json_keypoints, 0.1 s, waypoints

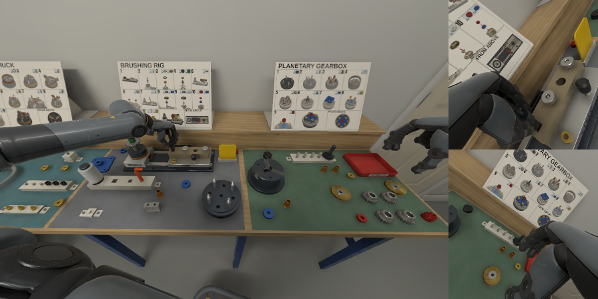R 500 -340 1144, 0 0 -100, 99 17 0, 62, tips 17 7 124, 27 86 125, 6 86 125, -13 40 67. L 562 383 981, 4 -2 -100, -96 28 -5, 13, tips 16 -33 123, 25 -63 124, 6 -61 123, -14 -43 56. Base. Head 15 42. Camera 131 22 1401, 72 19 -67, 26 -97 0
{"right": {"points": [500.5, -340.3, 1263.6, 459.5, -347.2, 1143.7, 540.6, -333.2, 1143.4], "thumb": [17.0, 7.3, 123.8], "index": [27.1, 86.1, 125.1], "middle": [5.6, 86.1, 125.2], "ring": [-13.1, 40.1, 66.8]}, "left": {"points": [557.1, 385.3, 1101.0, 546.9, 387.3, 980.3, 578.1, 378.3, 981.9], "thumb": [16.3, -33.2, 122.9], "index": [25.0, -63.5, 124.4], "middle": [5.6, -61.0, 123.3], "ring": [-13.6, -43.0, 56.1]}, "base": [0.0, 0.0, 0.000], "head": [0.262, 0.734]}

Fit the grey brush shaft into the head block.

{"right": {"points": [501.0, -340.0, 1263.6, 459.4, -346.9, 1143.9, 540.7, -333.5, 1143.2], "thumb": [16.9, 7.4, 123.8], "index": [27.2, 86.5, 125.0], "middle": [5.6, 86.3, 125.2], "ring": [-13.1, 40.1, 66.9]}, "left": {"points": [556.9, 384.9, 1092.6, 552.2, 385.5, 972.2, 571.5, 380.0, 973.1], "thumb": [18.9, -54.4, 115.2], "index": [24.0, -50.5, 120.2], "middle": [5.6, -52.1, 119.8], "ring": [-13.4, -42.5, 56.4]}, "head": [0.265, 0.734]}
